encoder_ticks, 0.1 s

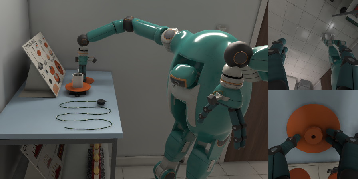R joints 53 96 -70 75 107 -67 -77, 370 -628 20, 0 0 -100, 41 91 1, 63, tips 0 -41 145, 12 39 146, -12 39 146. L joints 62 104 -44 127 -72 89 -47, 315 364 186, 0 0 -100, 0 -100 0, 126, tips 0 75 145, 12 -74 147, -12 -74 147. Torso joints 487. Base. Camera 897 756 554, -52 -77 -37, -85 52 9
2646,3139,1246,2901,3267,1290,1177,63,0,-41,145,12,39,146,-12,39,146,2756,3228,1543,3490,1227,3057,1512,126,0,75,145,12,-74,147,-12,-74,147,487,0,0,2048

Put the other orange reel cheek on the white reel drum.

2645,3138,1246,2902,3265,1291,1178,46,0,-30,145,12,28,146,-12,28,146,2757,3228,1543,3490,1227,3057,1512,126,0,75,145,12,-74,147,-12,-74,147,486,0,0,2048
